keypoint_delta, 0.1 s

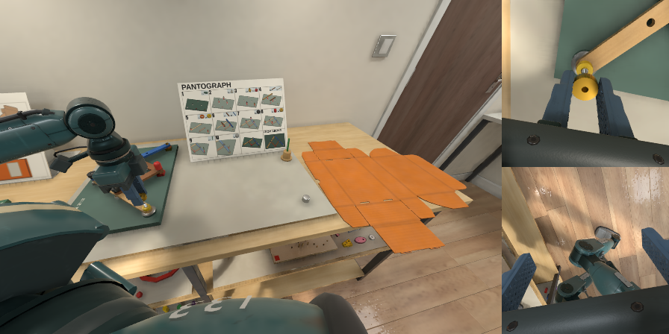R 482 310 -58, 0 100 0, 17 0 -99, 110. L -286 327 288, 0 100 0, -21 0 98, 24. Base. Camera 422, 0 63 78, 100 0 0

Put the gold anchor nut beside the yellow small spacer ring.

R500500500 L499508500502500491498500509 B500500500
